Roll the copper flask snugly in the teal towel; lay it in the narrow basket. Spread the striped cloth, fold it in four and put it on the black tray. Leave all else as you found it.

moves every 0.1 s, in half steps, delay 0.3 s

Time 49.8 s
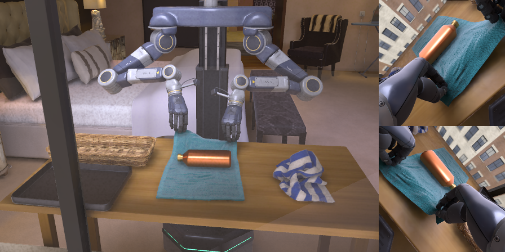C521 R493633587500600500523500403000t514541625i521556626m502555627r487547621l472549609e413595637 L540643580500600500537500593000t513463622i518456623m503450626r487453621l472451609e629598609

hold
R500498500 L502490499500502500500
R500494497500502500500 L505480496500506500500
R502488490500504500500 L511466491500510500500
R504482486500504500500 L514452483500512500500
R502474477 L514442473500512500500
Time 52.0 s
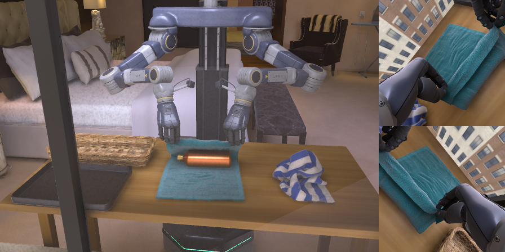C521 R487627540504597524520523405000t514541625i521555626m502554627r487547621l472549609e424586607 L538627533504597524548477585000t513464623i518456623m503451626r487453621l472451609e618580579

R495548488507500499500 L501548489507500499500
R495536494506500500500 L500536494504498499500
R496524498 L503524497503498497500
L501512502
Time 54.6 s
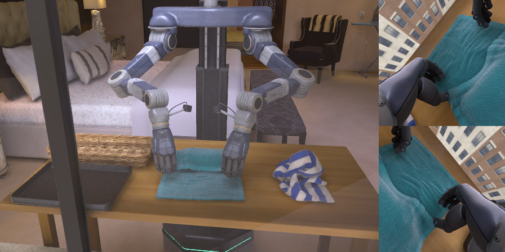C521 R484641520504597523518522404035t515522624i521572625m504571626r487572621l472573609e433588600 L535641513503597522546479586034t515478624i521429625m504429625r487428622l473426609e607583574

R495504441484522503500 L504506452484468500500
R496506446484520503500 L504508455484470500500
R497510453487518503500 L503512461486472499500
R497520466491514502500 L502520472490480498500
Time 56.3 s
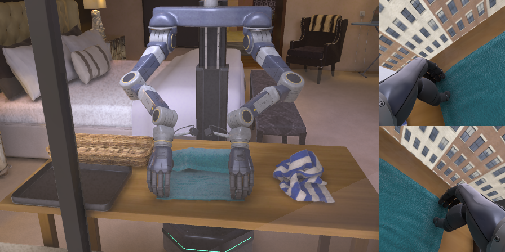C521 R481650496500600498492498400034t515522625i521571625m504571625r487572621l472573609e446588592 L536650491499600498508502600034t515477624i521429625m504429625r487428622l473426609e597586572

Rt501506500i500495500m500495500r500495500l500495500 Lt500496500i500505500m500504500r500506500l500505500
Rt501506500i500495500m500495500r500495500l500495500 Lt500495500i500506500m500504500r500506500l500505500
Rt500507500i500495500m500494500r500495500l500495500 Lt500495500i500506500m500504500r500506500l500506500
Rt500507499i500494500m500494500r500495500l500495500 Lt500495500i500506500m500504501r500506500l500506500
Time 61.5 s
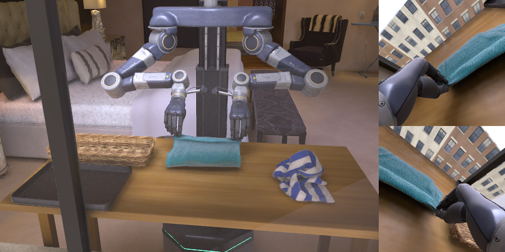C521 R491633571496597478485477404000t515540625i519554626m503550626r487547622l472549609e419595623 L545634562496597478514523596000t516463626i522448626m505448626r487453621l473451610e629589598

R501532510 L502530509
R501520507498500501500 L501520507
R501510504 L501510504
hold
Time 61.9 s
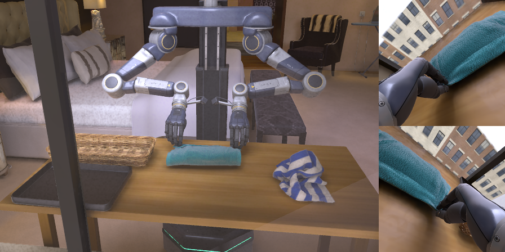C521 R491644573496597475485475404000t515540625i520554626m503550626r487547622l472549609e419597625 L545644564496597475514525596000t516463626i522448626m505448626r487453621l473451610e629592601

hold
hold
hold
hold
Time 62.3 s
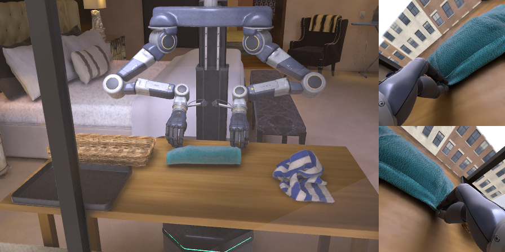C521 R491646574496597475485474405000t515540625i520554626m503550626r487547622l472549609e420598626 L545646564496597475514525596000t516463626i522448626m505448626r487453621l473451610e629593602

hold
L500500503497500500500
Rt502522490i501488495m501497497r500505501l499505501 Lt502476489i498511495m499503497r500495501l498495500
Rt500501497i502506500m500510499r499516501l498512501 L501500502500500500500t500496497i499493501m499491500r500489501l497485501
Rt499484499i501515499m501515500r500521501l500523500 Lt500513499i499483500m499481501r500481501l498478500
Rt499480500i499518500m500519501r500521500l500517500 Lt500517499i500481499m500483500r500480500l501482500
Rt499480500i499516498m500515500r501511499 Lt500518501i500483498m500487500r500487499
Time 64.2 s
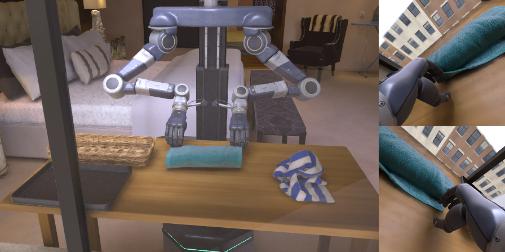C521 R491646574496597475485474404036t515521624i521572625m504572625r487572622l472575609e419598626 L545646564496597474514526596036t515479624i521428625m504428625r487428621l473426609e629602618

R500484506502500499500 L501484507503500500500e495506515
R498470510504500499500 L502470512504500499500e498500501
R497456515507500499500 L506456516507500499500e499500498
R500448513510500499500 L516448518509502498500e504498499
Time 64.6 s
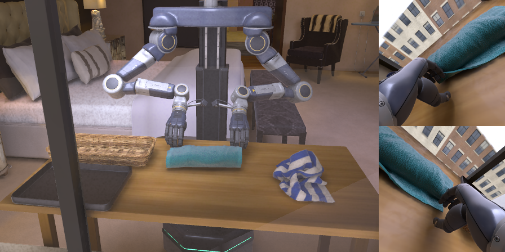C521 R491646574496597475485474404036t515521624i521572625m504572625r487572622l472575609e419598626 L545645564496597474514526596036t515479624i521428625m504428625r487428621l473426609e626608630

R505448509510500499500 L527444514509502498500
R514458498509500498500 L545450501507504499500
R521472485507500499500 L565462490504508499500
R528484474506500500500 L580470479503510497500
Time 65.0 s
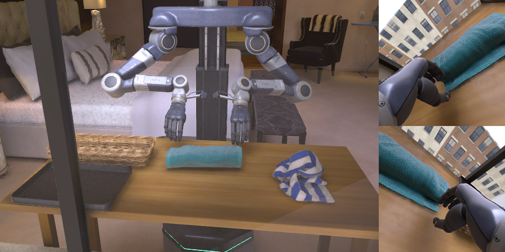C521 R491637576497598480485479403036t515521624i521572625m504572625r487572622l472575609e419597626 L547637567497598479515521597036t515479624i521428625m504428625r487428621l473426609e626608630

R531490468504500499500e535510465 L589474474500510497500
R531494466504500499500 L592478472500510497500
R530494464504500499500 L592478472502510499500
R530494464504500499500 L590478473502512499500
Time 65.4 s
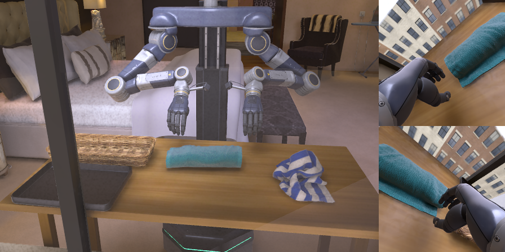C521 R495630573497599486485485402036t515521624i521572625m504572625r487572622l472575609e424600621 L560628565497599484521517596036t515479624i521428625m504428625r487428621l473426609e636597635

R531492466504500499500 L590478473502512499500
R531492466504500499500 L589476472500510500500
R531494466504500499500 L589476472500510500500
R527494469504500499500e527488467 L581480475500510500500
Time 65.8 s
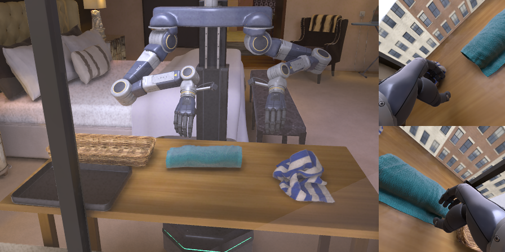C521 R502629565498599490485490402036t515521624i521572625m504572625r487572622l472575609e432601613 L581623559498599485529515594036t515479624i521428625m504428625r487428621l473426609e648572644

R522494473e521486472 L570480477499506498500e491410487
R519494476502500499500 L564480480500504497500e495484507
R523494475504500499500 L570482480502508499500e503532521
R528494471504500499500 L581480475500512500500e505558525
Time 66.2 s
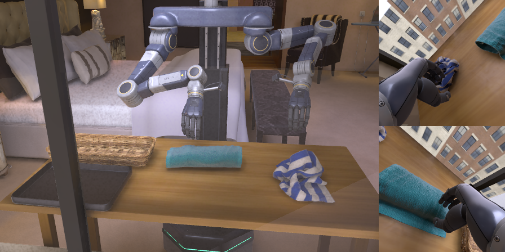C521 R509628558498600494485494401036t515521624i521572625m504572625r487572622l472575609e440600605 L600619552497599486537514592036t515479624i521428625m504428625r487428621l473426609e650540644

R529494470504500499500 L580478474499512498500
R525494471504500499500 L573480477500510497500
R516494479 L554484483502508499500
R510496487502500499500 L533488490500506500500
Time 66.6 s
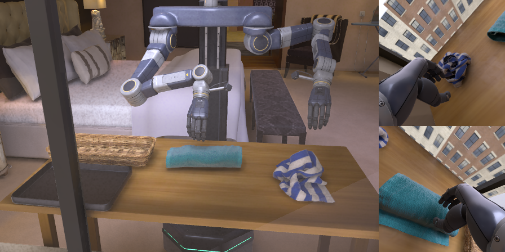C521 R514627552499600497485497401036t515521624i521572625m504572625r487572622l472575609e445597599 L617615546498599486542514590036t515479624i521428625m504428625r487428621l473426609e650544647

L516492497
R500498500
hold
R500500503
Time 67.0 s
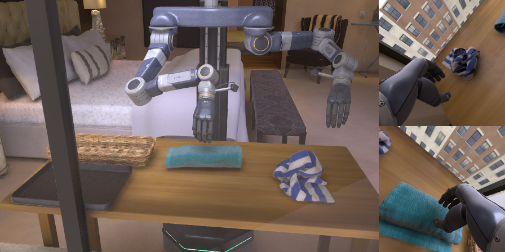C521 R519626546499600500485500401036t515521624i521572625m504572625r487572622l472575609e450595595 L629611542497599486548513587036t515479624i521428625m504428625r487428621l473426609e651552647

hold
hold
Ri500501501
Rt500491502i500512500m500506500r500502500
Rt497471500i500532496m500524499r500514500l499506500
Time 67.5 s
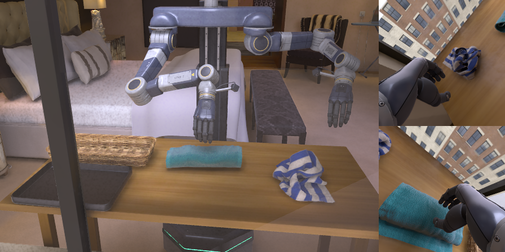C521 R519626546499600500485500401036t515521624i521572625m504572625r487572622l472575609e450595595 L630611542497599486548513587036t515479624i521428625m504428625r487428621l473426609e651552647

Rt500453490i500548487m500542492r500535495l498522496
Rt501457484i500543483m500547485r500546488l497537487
Rt500469482m500532487r501541485l495541477
Rt500486489i500511492m500515492l499527480
Rt500494494m500508495r500513492l501513488
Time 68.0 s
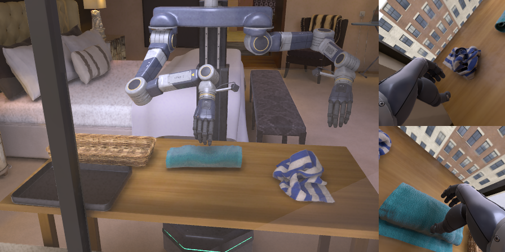C521 R519626546499600500485500401089t514494625i521603622m504594624r487587622l471582609e450595595 L630611542497599486548513587036t515479624i521428625m504428625r487428621l473426609e651552647

Rm500505496l502505494
R497500503t500504503i500494505m500496504r500496504l503497504
R498508501499498498500t500511509i500489509m500495505r500494505l502493508
R498520501500496500500t500510508i500495504l501496504
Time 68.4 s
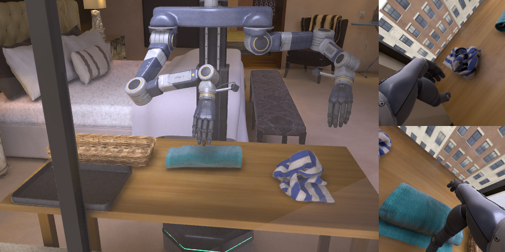C521 R519626546499600500485500401096t515464607i521629608m504627611r488628607l469622586e450595595 L630611542497599486548513587036t515479624i521428625m504428625r487428621l473426609e651552647

R497532500500494500500t500503503i500495504m500494504r500494504l501496504
R497542500500492500500t500499500r500495504e489512515
R498550501500492500500t500499499i500497502e490512516
R497550500t500501500e493516516
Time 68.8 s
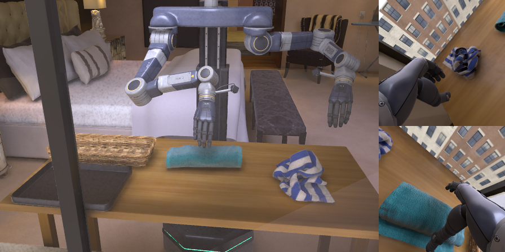C521 R519628546500600500486500401096t515472614i521621614m504624614r488625610l471618591e450596596 L630611542497599486548513587036t515479624i521428625m504428625r487428621l473426609e651552647

R498546501499498498500e497516515
R498542501t500505503i500496502m500498501
R498538501t500501501i500501500m500501500
R497534503i500501500m500501500
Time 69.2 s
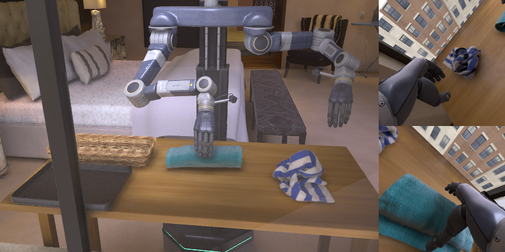C521 R519639545500600500491500400096t515473614i521619616m504619617r488620614l472616594e448599600 L630611542497599486548513587036t515479624i521428625m504428625r487428621l473426609e651552647

R498522504m500501500
R498512501
R498506501
hold
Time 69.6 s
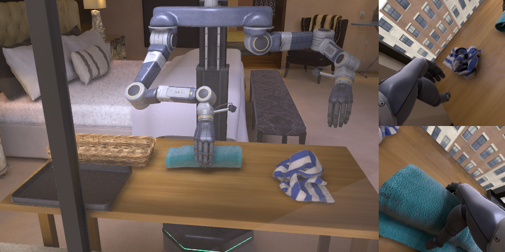C521 R519648545500600500492500400096t515475616i521619616m504620617r488620614l472616594e448602603 L630611542497599486548513587036t515479624i521428625m504428625r487428621l473426609e651552647

hold
hold
hold
Rl500501499
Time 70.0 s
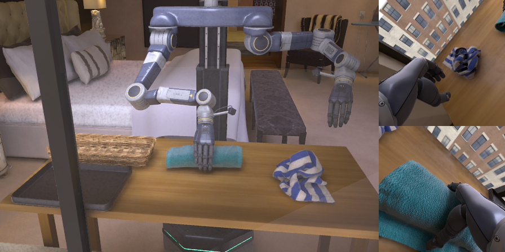C521 R519650546500600500492500400096t515474615i521619616m504620617r488620614l472616594e448603603 L630611542497599486548513587036t515479624i521428625m504428625r487428621l473426609e651552647

R500498503
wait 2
R497498503t500501501i500497502m500498502r500498501l499499501
Rt500509506i500489507m500489507r500490507l500491507
Rt500512507i500487508m500487508r500488507l500489508
Ri500486507m500486506r500488506l500489507
Rt500511504i500484504m500487502r500487502l500488507
Rt500504502i500497501m500487500r500489501l499500500
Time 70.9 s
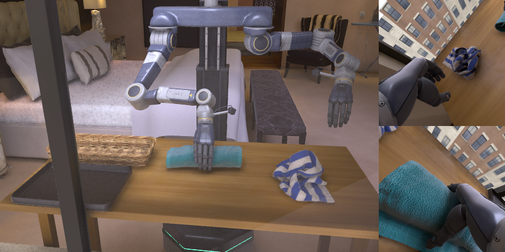C521 R519649546500600500492500400096t515478619i521614620m504614622r488615618l472611598e448603603 L630611542497599486548513587036t515479624i521428625m504428625r487428621l473426609e651552647

Rm500489500r500488500
Rt500516505i500496502m500499500r500496500l499499501
Rt500530506i500486504m500499500l500498501
Rt501542506i500478505m500496500
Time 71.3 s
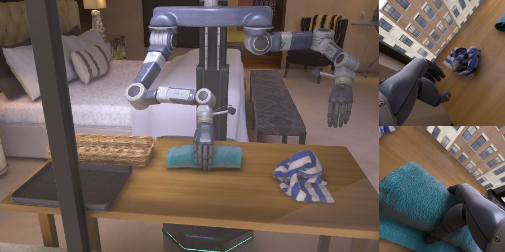C521 R518649545500600499492499400096t515482621i520606624m504597625r488599621l472603603e448603603 L630611542497599486548513587036t515479624i521428625m504428625r487428621l473426609e651552647

R500504503t501540504m500494500l499500500
Rt501538503i500477505m500493500r500497500l499501499
hold
Rl500501500
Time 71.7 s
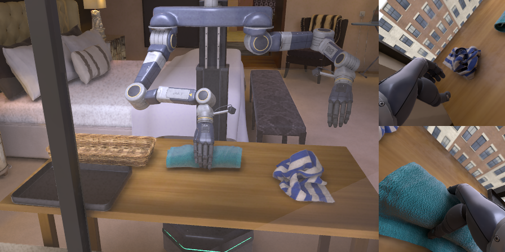C521 R519649546500600499492499400093t515492624i520606624m504595625r488598621l473603603e448603603 L630611542497599486548513587036t515479624i521428625m504428625r487428621l473426609e651552646

Rl500501499
hold
R498500501
R498494501
R498482501t501536502r500493501
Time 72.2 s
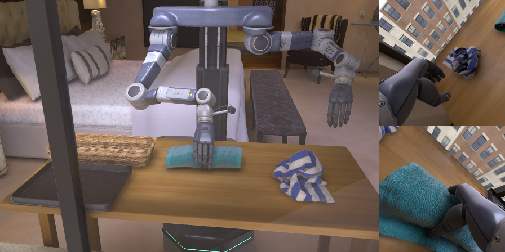C521 R519649546500600500492500400092t515493624i520606624m504595625r488597621l473605601e448603603 L630611542497599486548513587036t515479624i521428625m504428625r487428621l473426609e651552646

R498466501e498484486
R493448501t501535501i500478504m501491500r500493501e494478481
R487430503i500479503r500494501e490478482
R478414505e487476485 Le500492497
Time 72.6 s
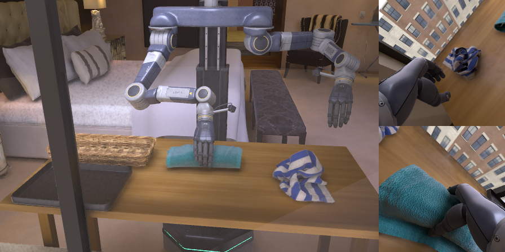C521 R519646546500600500492500400089t515496625i520603625m504597626r488598621l472605601e448603603 L630611541497599486548513587036t515479624i521428625m504428625r487428621l473426609e651552646

R474412506e484472485
R464420507t500535500m500490499e477474491
R454434508e469480500
R437452509e455488518
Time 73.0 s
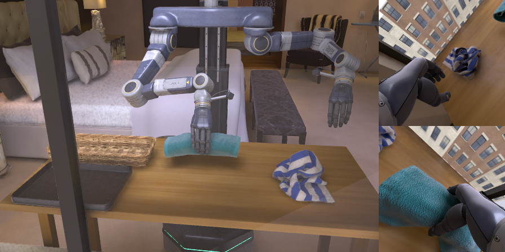C521 R516632546500600500492500400087t516496625i520601625m504596626r488598621l472605601e445598600 L630611542497599486548513587036t515479624i521428625m504428625r487428621l473426609e651552647

R419470513i500480503e445496537
R406482517501502502500e438504553
R401490516e437506564
R399494518500502500500e438504572
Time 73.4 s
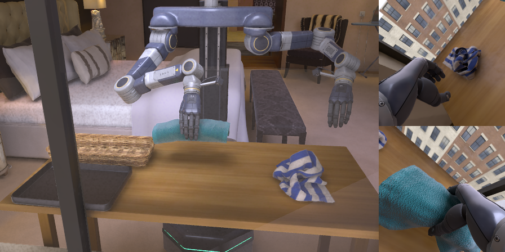C521 R504620548500600500492500400086t517497625i520600625m504596626r488597621l472605601e438594601 L630611541497599486548513587036t515479624i521428625m504428625r487428621l473426609e651551646

R399494518500504500500e443502575
R398494516e451502578
R398494516501502502500e458500580
R399494518501502502500e464496578
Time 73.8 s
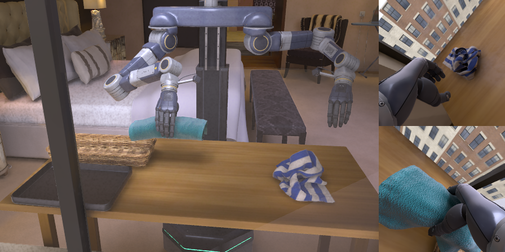C521 R482619551500600500490500401086t516497625i520600625m504596626r488597621l472605601e424596616 L630611542497599486548513587036t515479624i521428625m504428625r487428621l473426609e651551646

R399492518e470494576
R398492516500502500500e476492573
R398492516500504500500e481490567
R399492518e485490563
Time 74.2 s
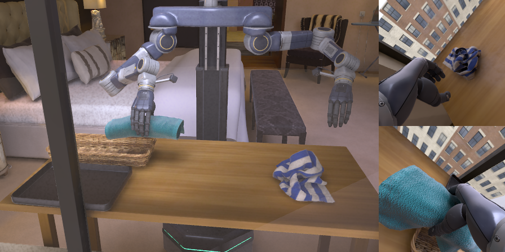C521 R460619554500600500488500401086t517497625i520600625m504596626r488597621l472605601e415596634 L630611542497599486548513587036t515479624i521428625m504428625r487428621l473426609e651551646

R401492516e489488554
R407492514498502501500e492488546
R417492513498504501500e493488538
R437492512e495490525
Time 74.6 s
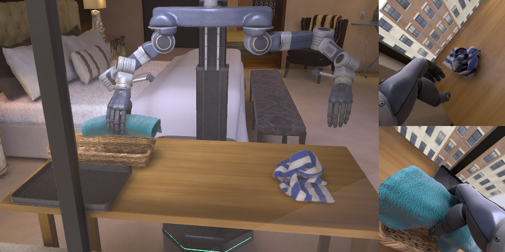C521 R437619558500600500487500401086t517497625i520600625m504596626r488597621l472605601e411595650 L630611542497599486548513587036t515479624i521428625m504428625r487428621l473426609e651551646

R458492509e496492514
R480494504e495494504
R494494502e497496500
Re499498498
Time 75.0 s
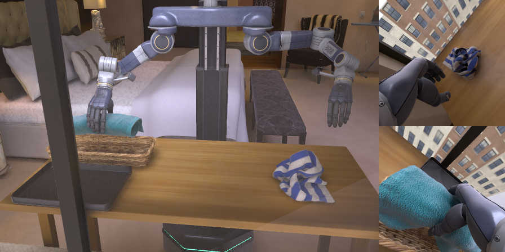C521 R421618560500600500485500401086t516497625i520600625m504596626r487597621l472605601e410593659 L630611542497599486548513587036t515479624i521428625m504428625r487428621l473426609e651551646

hold
hold
hold
hold
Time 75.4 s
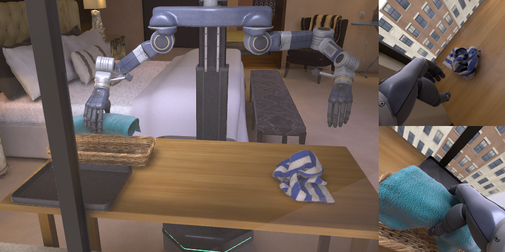C521 R419618560500600500485500401086t516497625i520600625m504596626r487597621l472605601e410592660 L630611542497599486548513587036t515479624i521428625m504428625r487428621l473426609e651551646

R504494502
hold
hold
hold
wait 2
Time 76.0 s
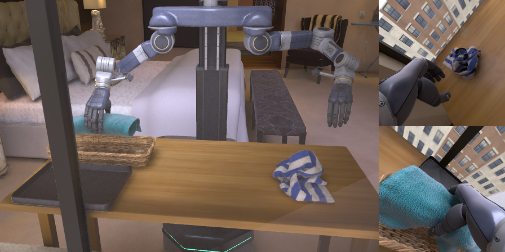C521 R419619560500600500485500401086t517497625i520600625m504596626r487597621l472605601e410593659 L630611542497599486548513587036t515479624i521428625m504428625r487428621l473426609e651551646

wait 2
R500500503497500500500
R501510504494500500500
R502524506491500502500
R500534506486500502500
R501544507481500503500e543544542
R501550507481500503500e549542542
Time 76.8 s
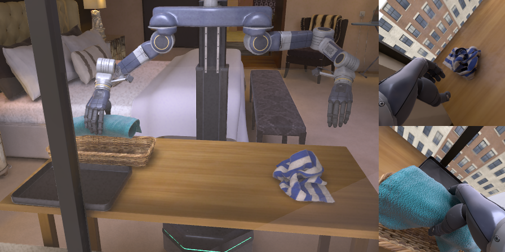C521 R420620560500600498485498401086t517497625i520600625m504596626r487597621l472605601e411594661 L630611542497599486548513587036t515479624i521428625m504428625r487428621l473426609e651551646

R504546507487500503500e545534535
R503542510491500502500t500535500e535524523
R502536512503500500500
R500530513512500498500
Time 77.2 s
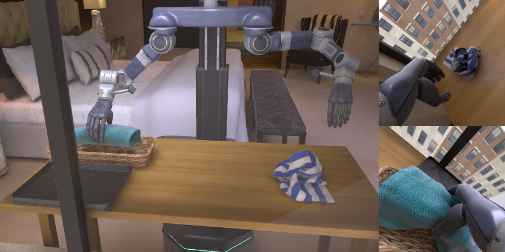C521 R419631561498599486485486402086t517497625i520600625m504596626r487597621l472605601e421604669 L630611542497599486548513587036t515479624i521428625m504428625r487428621l473426609e651551646

R502522512516500497500
R501518510519500497500
R501510504517500499500
R501504504513500500500
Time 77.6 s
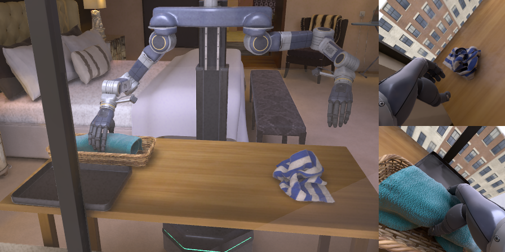C521 R420640563498599487485487402086t517497625i520600625m504596626r487597621l472605601e425607672 L630611542497599486548513587036t515479624i521428625m504428625r487428621l473426609e651551646

hold
Rr500495501
hold
hold
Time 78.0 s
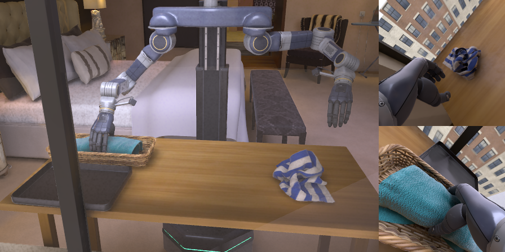C521 R420644564500600499485499401086t517497625i520600625m504596626r487597621l472605601e422605668 L630611542497599486548513587036t515479624i521428625m504428625r487428621l473426609e651551646

R501500502t499531501i500482503m501491500r500496501
Rt499515502i501492502m500498500r500501501l500500501
Rt498498500i501501500m500506500r500507500l500498502
R500500503t498492498i501504499m500509499r500508500l500496503
Rt499492498i501503499m500509499r500507499l500498501
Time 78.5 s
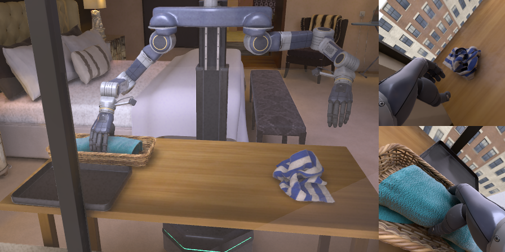C521 R420645564500600499485499401086t517497625i520600625m504596626r487598622l472605601e422605668 L630611542497599486548513587036t515479624i521428625m504428625r487428621l473426609e651551646

Rt499494498i501502500m500505499r500503500
Rm500501500
Rt500504501m500497500r500495500l499499501
Rt500512503i500495501m500495501
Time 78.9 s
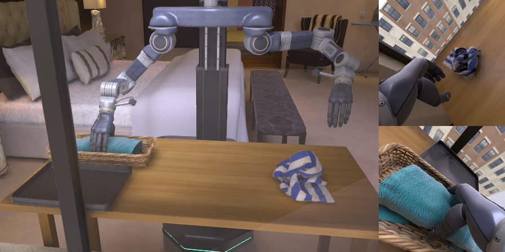C521 R420645564499600499485499401096t515489623i521605624m504605625r487606622l472603603e422605668 L630611542497599486548513587036t515479624i521428625m504428625r487428621l473426609e651551646

Rt500519505i499491503m500494501
R500496503i499491503m500493500r500495500l500497502
R501486502t500508502i500494502m500496500
R500470500t500505501i500494502m500499500
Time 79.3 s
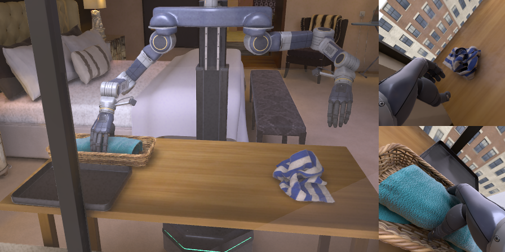C521 R420644564499600500485499401096t515490624i521607624m504604625r487602622l472601604e422605668 L630611542497599486548513587036t515479624i521428625m504428625r487428621l473426609e651551646

R500448500t500504501i500496501r500498500
R501432502t500502501
R505426503t500499500i500502500e470468486
R520432502499498498500t500491498i500507498m500507500r500507500l500507496e473470486
